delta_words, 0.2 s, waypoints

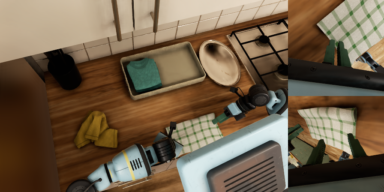R 345 975 328, -60 75 -27, 69 66 30, 52. L 129 992 243, 25 89 39, 84 0 -54, 8. Base. Camera 1944, 0 91 42, 100 -1 0

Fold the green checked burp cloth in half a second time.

R left 28 up 13 near 15 tipaway 6 cw 2 tipright 13 open 15 L up 14 near 17 tipaway 0 open 28 B500500500
